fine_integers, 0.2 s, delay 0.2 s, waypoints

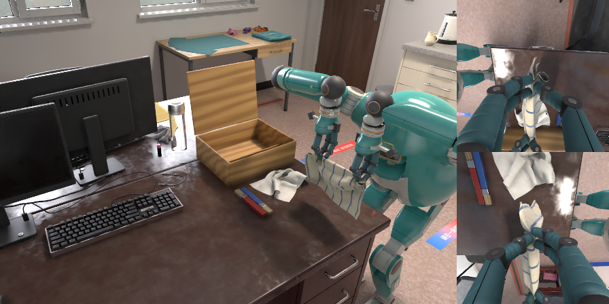R 439 -58 214, 0 0 -100, -100 -2 0, 0, tips 0 -8 146, 12 5 147, -12 7 147. L 440 99 217, 1 -1 -100, 100 0 1, 0, tips 0 9 146, 12 -6 147, -12 -8 146. Base. Camera 1256 599 810, -48 -72 -51, -83 55 1
43912,-5771,21412,22438,-21976,-3,0,0,-792,14642,1152,513,14716,-1151,717,14695,43974,9869,21690,22108,22179,37,0,0,913,14567,1151,-624,14694,-1152,-765,14643,0,0,0

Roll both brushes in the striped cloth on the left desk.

42505,-5784,22715,22418,-21941,64,0,0,2390,12606,1151,-1895,13392,-1151,-1728,13397,42520,9879,22970,22131,22203,5,0,0,-1996,12710,1152,1733,13406,-1152,1489,13387,1,36,0
